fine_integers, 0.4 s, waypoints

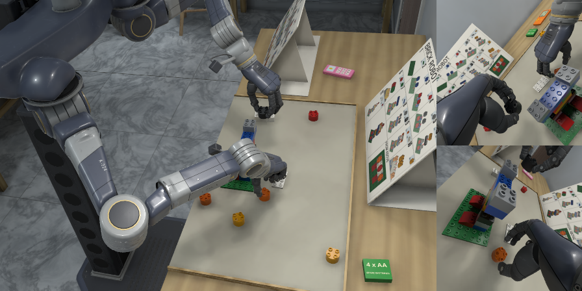R 496 -58 58, 0 0 -100, 27 96 0, 43, tips 15 18 124, 24 76 125, 6 76 125, -10 40 66, -21 39 59. L 469 114 176, 1 0 -100, -94 34 0, 23, tips 15 -26 124, 24 -64 125, 7 -64 125, -10 -41 57, -22 -41 52. Base. Camera 667 -897 976, -24 71 -67, 97 24 -9
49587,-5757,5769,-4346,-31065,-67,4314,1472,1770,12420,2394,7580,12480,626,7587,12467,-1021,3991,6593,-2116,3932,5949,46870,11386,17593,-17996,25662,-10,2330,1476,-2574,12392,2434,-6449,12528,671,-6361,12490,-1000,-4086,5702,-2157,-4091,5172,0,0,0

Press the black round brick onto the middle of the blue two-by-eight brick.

49511,-5852,5790,-4289,-31107,-48,4321,1478,1736,12418,2395,7623,12527,621,7633,12492,-1032,4006,6548,-2100,3962,5943,43428,3786,16689,-17227,26265,63,836,1876,-5950,11087,2134,-4744,11922,561,-4864,11820,-995,-4220,5621,-2133,-4132,5124,0,1,1
